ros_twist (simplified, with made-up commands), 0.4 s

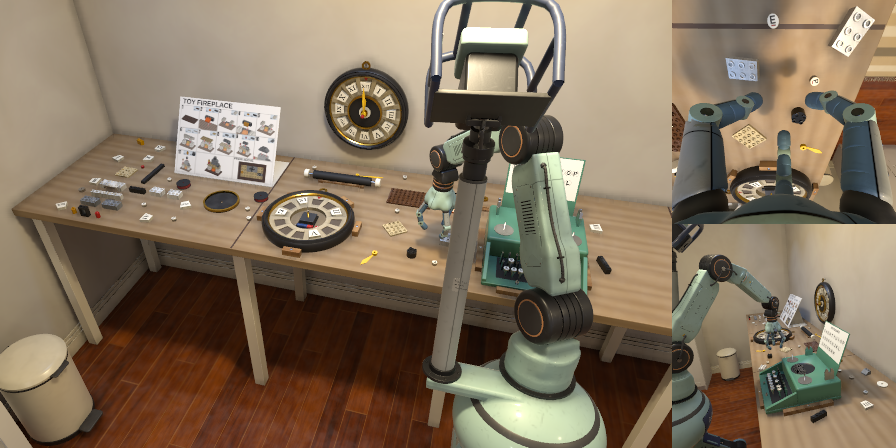R 397 284 883, 1 1 -100, -86 50 0, 56, tips 0 -36 147, 31 18 146, -31 18 146. Base. Camera -904 226 1858, 77 23 -60, 27 -96 -2

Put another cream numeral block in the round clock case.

twist: {linear: {x: 0.000, y: 0.000, z: 0.000}, angular: {x: 0.00, y: 0.00, z: 0.00}}
gripper: {position: 0.056}
thumb: {thumb_x: 0.000, thumb_y: 0.000, thumb_z: 0.000}
index: {index_x: 0.000, index_y: 0.000, index_z: 0.000}
middle: {middle_x: 0.000, middle_y: 0.000, middle_z: 0.000}
cmd_vel: {linear: {x: -0.002, y: -0.036}, angular: {z: 0.000}}
